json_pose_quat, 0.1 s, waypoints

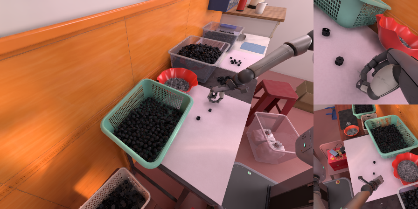R 466 -124 16, -1 38 -92, 96 25 9, 0, tips 14 33 90, 16 42 92, 6 37 54, -8 36 48. Camera 410 498 556, 40 -58 -71, -82 -57 0
{"arm": {"position": [0.466, -0.124, 0.016], "rotation": [0.125, -0.594, -0.780, -0.151], "gripper": 0.000, "thumb": [0.014, 0.033, 0.090], "index": [0.016, 0.042, 0.092], "middle": [0.006, 0.037, 0.054], "ring": [-0.008, 0.036, 0.048]}}

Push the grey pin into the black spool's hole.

{"arm": {"position": [0.466, -0.124, 0.011], "thumb": [0.015, 0.038, 0.088], "index": [0.017, 0.037, 0.089], "middle": [0.006, 0.038, 0.053]}}
